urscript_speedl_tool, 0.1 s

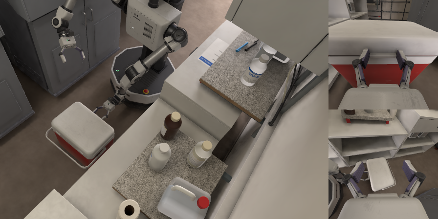R -280 1108 954, 44 44 -78, -78 -23 -58, 96. L -159 1615 911, -62 7 -78, -78 0 62, 70. Camera 1917, 17 83 53, 98 -20 0

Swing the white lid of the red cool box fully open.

speedl(in_tool([0.000, 0.000, 0.001, 0.00, 0.00, 0.00]), a=5) # right
rq_move(0) # right
speedl(in_tool([0.123, -0.004, 0.008, 0.00, 0.10, 0.02]), a=5) # left
rq_move(95) # left
